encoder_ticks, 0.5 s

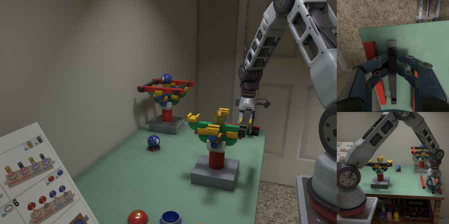R joints 60 40 102 0 38 -147, 587 -491 803, 0 0 -100, 6 100 0, 18, tips 18 -17 146, 18 17 145, -18 16 145, -18 -17 145. Torso joints 345. Base. Camera 494 672 1263, 35 -88 -32, -93 -36 -2
2731,2501,3207,2050,2483,378,18,18,-17,146,18,17,145,-18,16,145,-18,-17,145,345,0,0,2048

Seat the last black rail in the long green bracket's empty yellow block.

2731,2501,3207,2050,2483,378,0,18,-2,140,18,-3,137,-18,-3,137,-18,3,137,345,0,0,2048
